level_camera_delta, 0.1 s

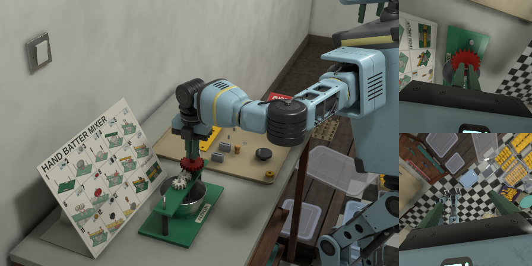R 675 721 2006, 0 100 0, 77 0 64, 110. L -18 902 1307, 0 100 -1, 93 0 -38, 8. Base. Camera 1067, 0 53 85, 100 -1 0

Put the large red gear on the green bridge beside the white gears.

L500505500500500500492 B500500500
